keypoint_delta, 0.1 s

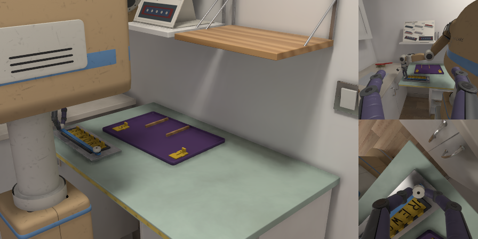R -447 576 1406, 0 100 -1, 12 1 99, 20, tips 0 -18 146, 0 18 146. L -683 170 901, 67 7 74, 75 -2 -67, 126, tips 0 75 146, 0 -74 147. Base. Camera 614, 0 37 93, 100 1 0

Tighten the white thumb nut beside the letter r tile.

R499499500491501521511501482t500509497i500486495 L500500500500500500500500500 B500500500
